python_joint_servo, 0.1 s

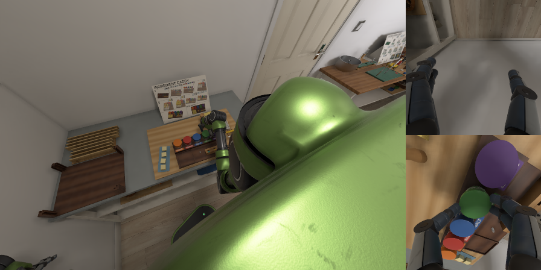R joints 39 3 103 30 -76 135, 470 -461 84, 5 1 -100, -99 -11 -5, 50, tips 0 -31 144, 12 36 146, -12 36 146. L joints 35 10 96 -39 -111 -75, 407 530 84, 11 8 -99, -86 50 -6, 126, tips 0 75 145, 12 -74 147, -12 -74 147. Torso joints 676. Base. Head -45 55. Camera 84 -50 871, 40 -40 -82, -70 -71 0
right.servo_j([0.684, 0.054, 1.799, 0.529, -1.319, 2.359])
right.gripper.move(0.050)
right.move_thumb(0.000, -0.031, 0.144)
right.move_index(0.012, 0.036, 0.146)
right.move_middle(-0.012, 0.036, 0.146)
left.servo_j([0.616, 0.173, 1.667, -0.677, -1.945, -1.314])
left.gripper.move(0.126)
left.move_thumb(0.000, 0.075, 0.145)
left.move_index(0.012, -0.074, 0.147)
left.move_middle(-0.012, -0.074, 0.147)
torso.move(0.676)
base.move(0.000, 0.000, 0.000)
head.move(-0.780, 0.964)

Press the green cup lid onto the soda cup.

right.servo_j([0.659, 0.082, 1.768, 0.468, -1.351, 2.390])
right.gripper.move(0.035)
right.move_thumb(0.000, -0.002, 0.133)
right.move_index(0.012, 0.008, 0.139)
right.move_middle(-0.012, 0.008, 0.139)
